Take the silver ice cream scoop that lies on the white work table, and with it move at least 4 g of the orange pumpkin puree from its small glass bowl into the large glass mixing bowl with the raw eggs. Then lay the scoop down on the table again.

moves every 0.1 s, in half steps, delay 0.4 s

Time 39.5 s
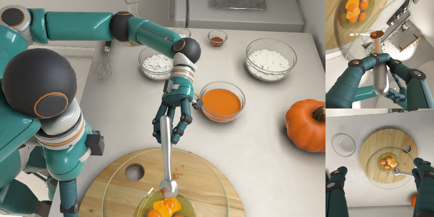C552 R470619305501600500505500600126t500425646i512574647m488574647e412598276 L505655349481528406562429467005t500518646i512510639m488482645e469662458

hold
Lt500477489m500530486
hold
hold
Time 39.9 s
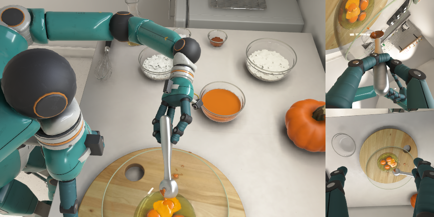C552 R470619305501600500505500600126t500425646i512574647m488574647e412598276 L505655349481528406562429467005t500518646i512510639m488482645e469662458

hold
hold
hold
hold
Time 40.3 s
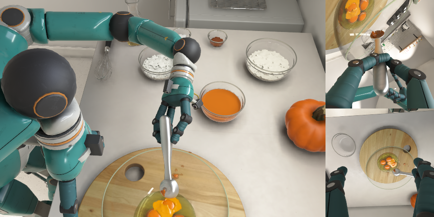C552 R470619305501600500505500600126t500425646i512574647m488574647e412598276 L505655349481528406562429467004t500518646i512510639m488482646e469662458

hold
hold
hold
hold
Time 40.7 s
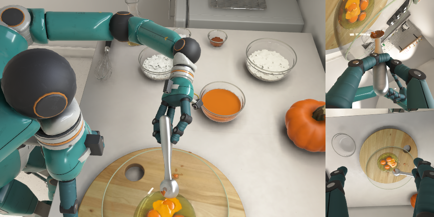C552 R470619305501600500505500600126t500425646i512574647m488574647e412598276 L505655349481528406562429467004t500518646i512510639m488482646e469662458

hold
hold
hold
hold
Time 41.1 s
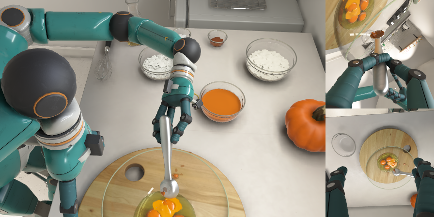C552 R470619305501600500505500600126t500425646i512574647m488574647e412598276 L505655349481528406562429467004t500518646i512510639m488482646e469662458

hold
hold
hold
hold
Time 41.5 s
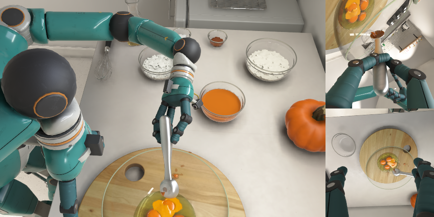C552 R470619305501600500505500600126t500425646i512574647m488574647e412598276 L505655349481528406562429467004t500518646i512510639m488482646e469662458

hold
hold
hold
hold
